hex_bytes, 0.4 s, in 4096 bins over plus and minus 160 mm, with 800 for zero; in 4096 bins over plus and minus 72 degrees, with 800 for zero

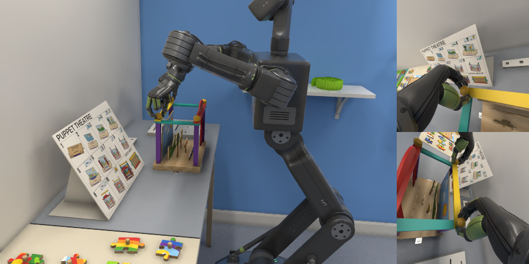R -114 385 1593, 1 100 0, -56 0 -83, 19, tips 15 30 124, 24 63 125, 6 64 125, -9 40 59, -21 40 54. L -145 385 1324, 0 100 1, 88 0 48, 19, tips 16 -29 124, 23 -63 125, 6 -63 125, -10 -40 61, -21 -40 55. Base. Camera 1413, 1 32 95, 100 -2 0

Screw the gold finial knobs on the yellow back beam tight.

7F880D8027FA7FCBEFF5F8027DD8077FF81180380581E8077F48127E57FA8117E18047FF8037F97FABEEF587FB7DF7F97FB8108038008147FE8027FB7DA7F87FC7E2800800800
